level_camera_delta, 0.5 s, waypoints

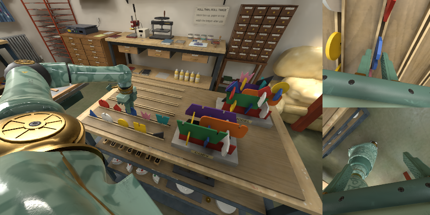R 413 229 -88, 0 100 0, 69 0 -72, 110. L -170 459 512, 0 100 0, 35 0 94, 22. Base. Head 46 41. Camera 521, 0 66 76, 100 0 0

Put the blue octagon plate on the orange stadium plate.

L500501501500500500478 B500500500
